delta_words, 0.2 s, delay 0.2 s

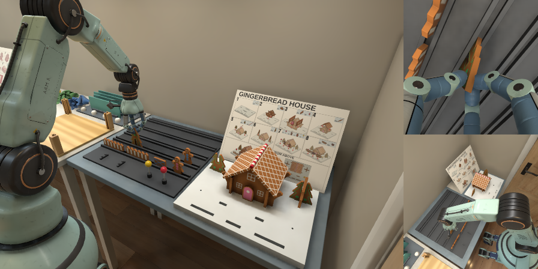R -290 479 897, 0 100 0, 50 0 87, 4, tips 0 -13 146, 6 6 144, -6 6 144. Base. Camera 573, 0 49 87, 100 -1 0

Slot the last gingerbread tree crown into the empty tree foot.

R right 3 up 24 near 1 cw 1 close 4t500515492i491488492m509487492 B500500500
